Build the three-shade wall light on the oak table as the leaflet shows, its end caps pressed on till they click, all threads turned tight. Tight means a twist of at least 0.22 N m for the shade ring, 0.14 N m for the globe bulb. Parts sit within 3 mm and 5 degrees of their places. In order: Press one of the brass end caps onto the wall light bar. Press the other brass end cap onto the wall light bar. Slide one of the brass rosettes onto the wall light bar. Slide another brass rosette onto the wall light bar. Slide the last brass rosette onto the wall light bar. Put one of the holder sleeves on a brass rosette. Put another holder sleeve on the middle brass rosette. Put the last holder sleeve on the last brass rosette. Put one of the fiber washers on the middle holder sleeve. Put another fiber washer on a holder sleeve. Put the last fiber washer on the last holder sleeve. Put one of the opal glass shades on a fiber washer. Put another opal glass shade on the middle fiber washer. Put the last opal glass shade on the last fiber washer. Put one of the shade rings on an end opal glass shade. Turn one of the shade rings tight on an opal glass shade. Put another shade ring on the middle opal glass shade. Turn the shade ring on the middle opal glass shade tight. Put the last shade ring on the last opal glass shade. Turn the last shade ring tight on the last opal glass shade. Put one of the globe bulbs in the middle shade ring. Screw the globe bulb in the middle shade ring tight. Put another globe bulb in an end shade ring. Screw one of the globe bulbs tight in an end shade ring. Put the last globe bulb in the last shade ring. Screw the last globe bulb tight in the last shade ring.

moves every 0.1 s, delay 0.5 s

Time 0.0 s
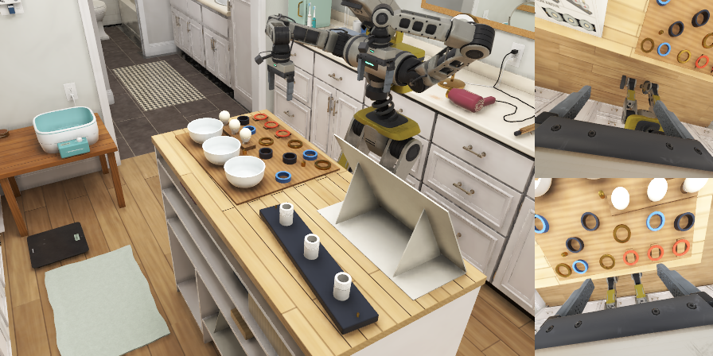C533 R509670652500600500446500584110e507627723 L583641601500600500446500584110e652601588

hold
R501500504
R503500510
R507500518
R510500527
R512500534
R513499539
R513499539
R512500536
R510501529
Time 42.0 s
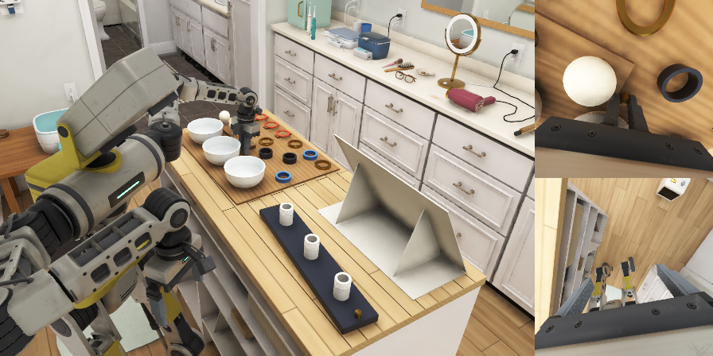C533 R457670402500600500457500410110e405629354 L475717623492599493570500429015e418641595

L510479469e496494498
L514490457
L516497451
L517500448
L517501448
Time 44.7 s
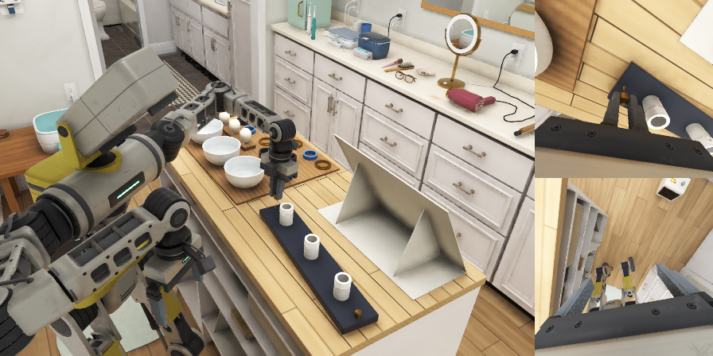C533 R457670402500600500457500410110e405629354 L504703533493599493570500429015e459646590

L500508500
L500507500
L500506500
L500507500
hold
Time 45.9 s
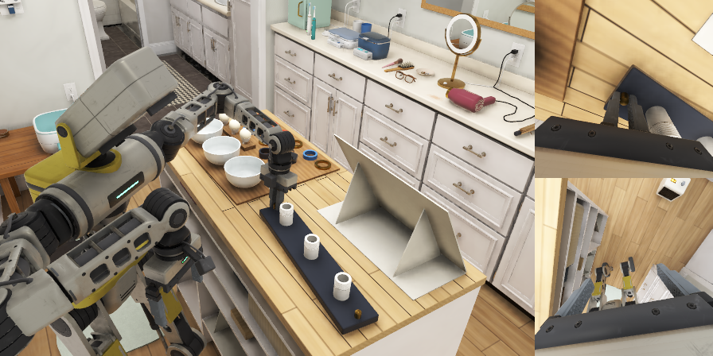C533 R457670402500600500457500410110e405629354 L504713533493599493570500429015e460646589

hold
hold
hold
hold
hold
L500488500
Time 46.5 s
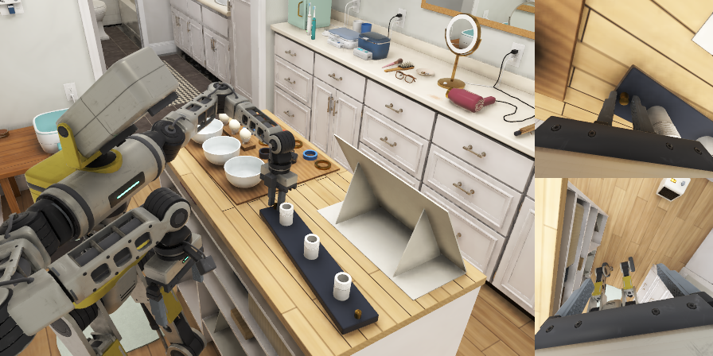C533 R457670402500600500457500410110e405629354 L504712533493599492570500429026e460646589

L500476501
L501466503
L501462507501499500540
L504473521502498499540
L507488536503497497540e481494507
L509498548504497496516
L511503554504496496500
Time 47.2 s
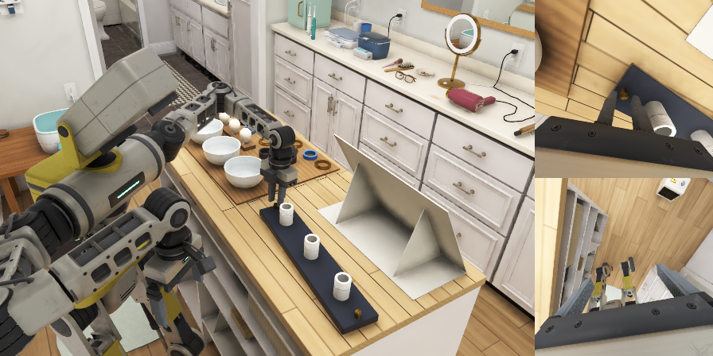C533 R457670402500600500457500410110e405629354 L504707533493599492570500429026e459646590

L511505555505496496500
L511506555505496496500
L511506555505496496500
L510507556505496496500
L510507555505496496500e493499501
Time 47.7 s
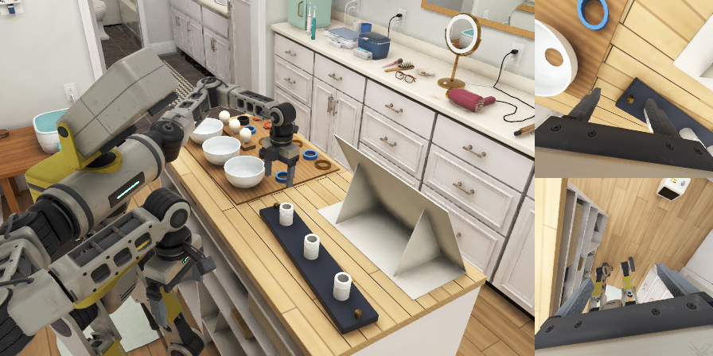C533 R457670402500600500457500410110e405629354 L507696547497600496573500432078e451642593

L511508555506496496500e496502501
L511508555506496496500
L511508555505496496500
L511508555505496496500
L511508554506496497500
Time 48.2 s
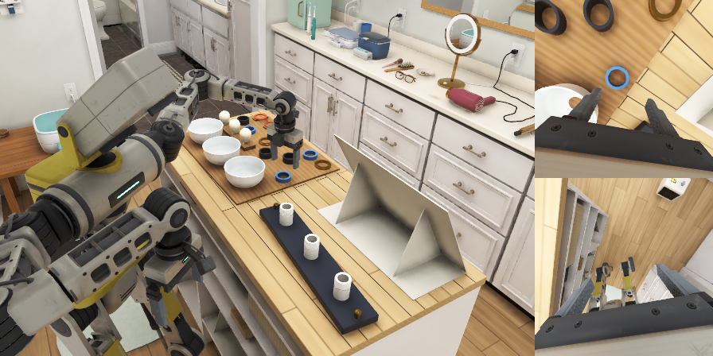C533 R457670402500600500457500410110e405629354 L513699577504600504578500437078e442637594

L510509554506496497500
L511509554505496496500
L511508552505496496500
L510507546505497497500
L508505535504497498500
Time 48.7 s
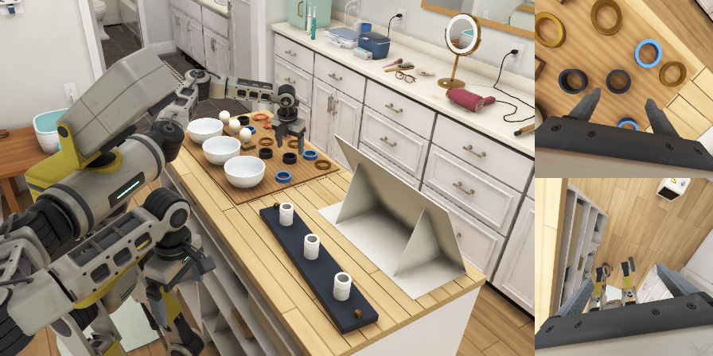C533 R457670402500600500457500410110e405629354 L519703608510598514582500443078e442638594

L505503523503498498500
L503502511502499499500
hold
hold
hold
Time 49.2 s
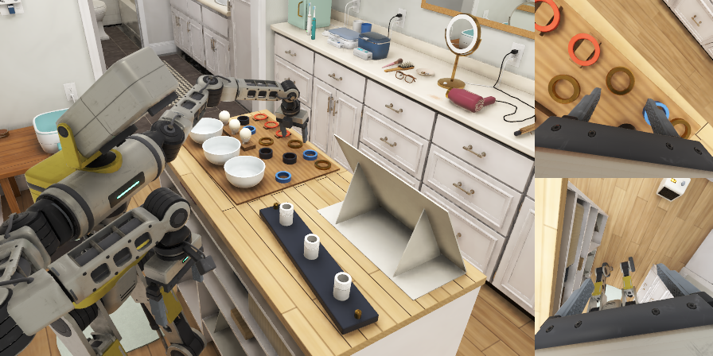C533 R457670402500600500457500410110e405629354 L524707636514596524586500449078e452643592

hold
L501509499
L501517498
L501520498
L500517499
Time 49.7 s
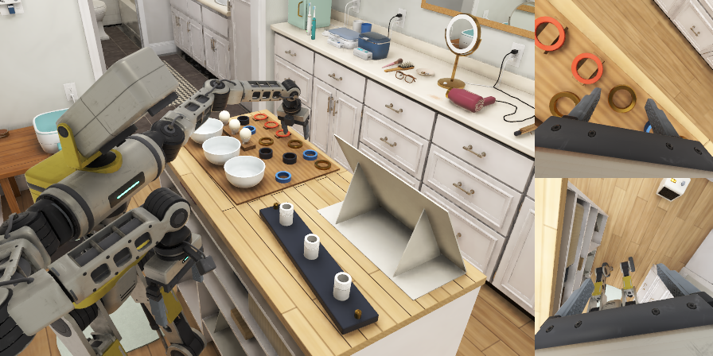C533 R457670402500600500457500410110e405629354 L525708643515595527587500451078e456645591

L500511500
hold
hold
L499499500500500500470
hold
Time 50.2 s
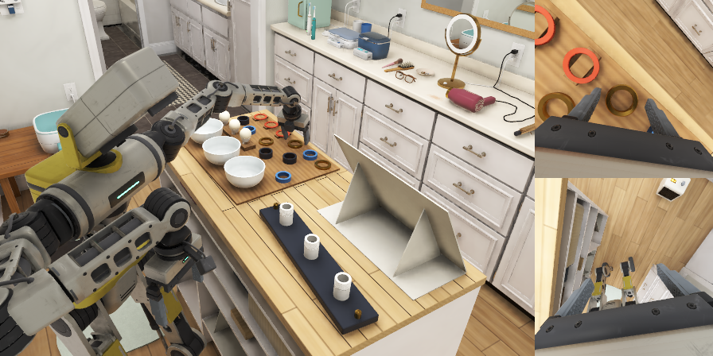C533 R457670402500600500457500410110e405629354 L526715642515595527587500451078e457646591

L500500500
hold
hold
hold
hold
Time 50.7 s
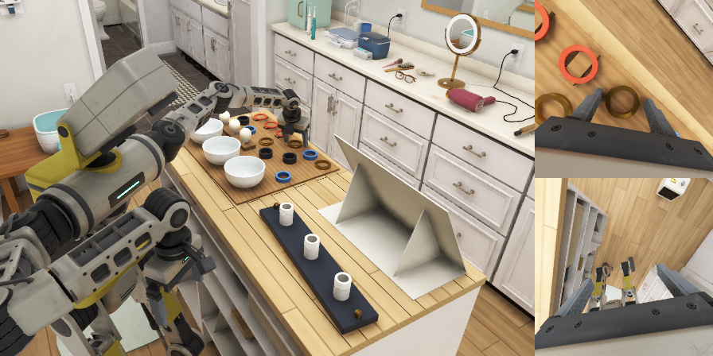C533 R457670402500600500457500410110e405629354 L526717642515595527587500451060e458646590

L500489497
L499479492
L494476478e475489508
L491479463
L489484454
L489489449
L490492447
L491493447e488493501
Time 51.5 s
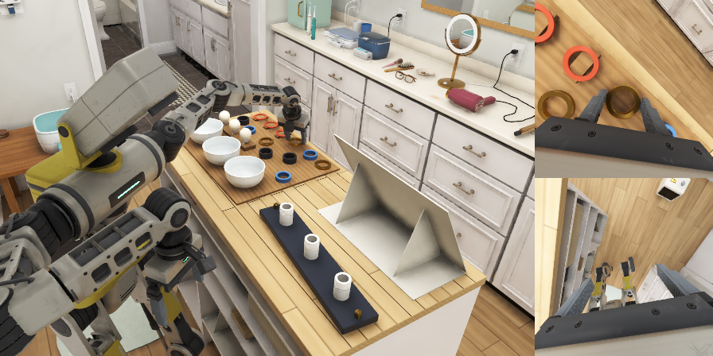C533 R457670402500600500457500410110e405629354 L525712640515595527587500451059e455645591

L492494447e492498501
L494494447
L495494446
L496493446
L497493446
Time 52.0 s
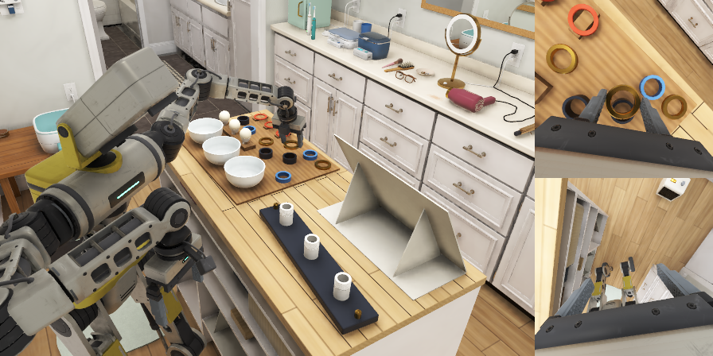C533 R457670402500600500457500410110e405629354 L520704616516595528587500451059e441637594

L497494446
L499494446
L500493447
L501493447
L503494447
